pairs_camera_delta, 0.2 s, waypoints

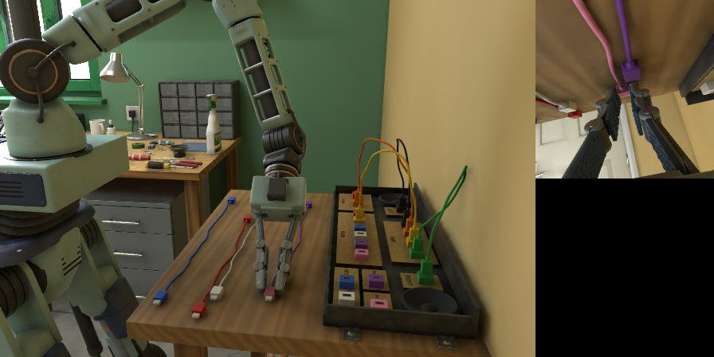R 5 163 708, -10 84 -54, 99 3 -14, 15. Base. Camera 384, -1 -96 -29

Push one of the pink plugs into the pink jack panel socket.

position x=+0 y=-19 z=-6 rotation rx=+6.2 ry=+0.5 rz=-0.9 grip=-15 | base forward=+0 left=+0 turn_left=+0.0
